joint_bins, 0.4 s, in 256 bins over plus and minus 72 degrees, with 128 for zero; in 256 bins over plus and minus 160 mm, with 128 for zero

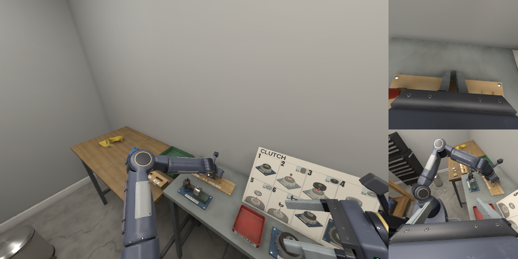R joints -45 -9 -28 107 33 73 110, 310 -58 1226, -3 84 -54, 98 -8 -17, 110. L joints 37 52 51 93 81 -39 55, 650 239 922, 65 -4 -76, -6 -100 0, 14. Torso joints 510. Base. Camera 51 48 1553, 76 46 -46, 52 -86 0

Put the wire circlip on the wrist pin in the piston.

128 128 128 128 128 128 128 255 128 128 128 128 128 128 128 22 128 128 128 128
